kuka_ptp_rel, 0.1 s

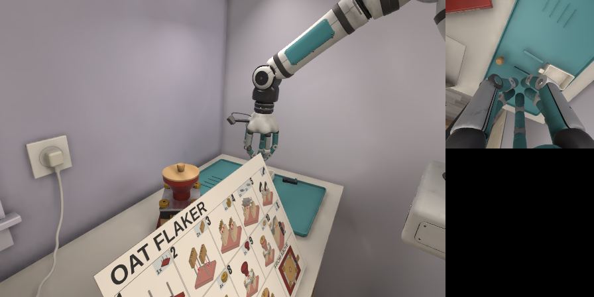R joints -9 26 104 1 50 111, 581 82 950, 0 1 -100, -22 -98 -1, 18, tips 0 -17 147, 16 -5 147, 10 14 147, -10 14 147, -16 -5 146. Torso joints 661. Base. Camera 166 722 1259, 62 -70 -36, -73 -68 4

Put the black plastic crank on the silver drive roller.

PTP_REL {A1 2.38, A2 -0.03, A3 1.47, A4 0.06, A5 -1.44, A6 0.08}
GRIP(18.6)
